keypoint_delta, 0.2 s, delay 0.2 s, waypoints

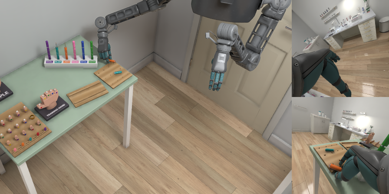R -115 1518 1583, 31 92 -23, -20 -17 -97, 16, tips 15 25 124, 15 69 126, 6 43 74, -10 40 66. L 392 1164 1124, 0 100 0, 19 0 98, 96, tips 15 12 123, 21 -106 124, 4 -106 125, -13 -107 122. Base. Camera 2301, 5 76 65, 100 -7 0

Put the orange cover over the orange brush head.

R501499500496500491500503507t500505500i500494500m500500499r500500500 L500501500 B500500500
